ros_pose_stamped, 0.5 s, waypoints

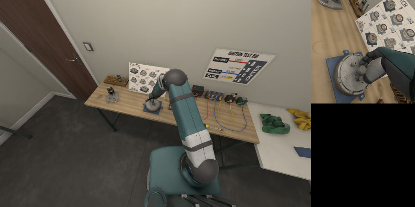R 608 217 76, -13 -4 -99, 93 33 -14, 33, tips 14 24 124, 24 70 125, 7 72 125. Base. Head 1 54. Camera 13 174 876, 59 1 -81, 2 -100 0
pose: {position: {x: 0.6075, y: 0.2165, z: 0.0760}, orientation: {x: -0.574, y: -0.816, z: 0.055, w: 0.041}}
gripper: {position: 0.0326}
thumb: {thumb_x: 0.0144, thumb_y: 0.0235, thumb_z: 0.1241}
index: {index_x: 0.0237, index_y: 0.0699, index_z: 0.1246}
middle: {middle_x: 0.0067, middle_y: 0.0723, middle_z: 0.1249}
base: {forward: 0.0000, left: 0.0000, turn_left: 0.000}
head: {pan: 0.017, tilt: 0.943}

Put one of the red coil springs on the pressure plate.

pose: {position: {x: 0.6071, y: 0.2168, z: 0.1242}, orientation: {x: -0.574, y: -0.816, z: 0.055, w: 0.041}}
gripper: {position: 0.0318}
thumb: {thumb_x: 0.0154, thumb_y: 0.0233, thumb_z: 0.1242}
index: {index_x: 0.0237, index_y: 0.0700, index_z: 0.1256}
middle: {middle_x: 0.0067, middle_y: 0.0699, middle_z: 0.1249}
base: {forward: -0.0001, left: 0.0000, turn_left: 0.000}
head: {pan: 0.015, tilt: 0.941}
